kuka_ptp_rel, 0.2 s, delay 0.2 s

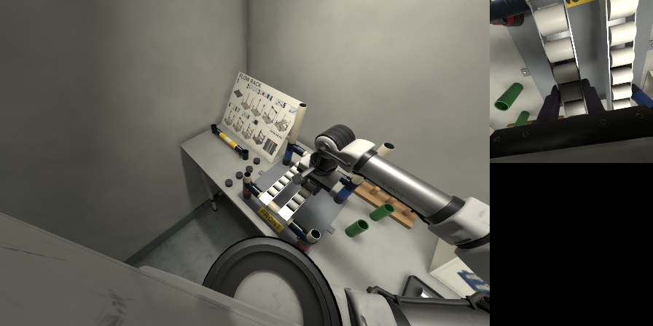R joints 84 99 -85 134 -86 87 -99, 587 -104 138, 8 -5 -100, 50 87 0, 36. Torso joints 683. Base. Camera 243 23 620, 61 19 -77, 29 -96 0

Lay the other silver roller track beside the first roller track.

PTP_REL {A1 -0.06, A2 -0.28, A3 -0.71, A4 0.03, A5 -0.70, A6 -0.31, A7 0.06}
GRIP(23.5)
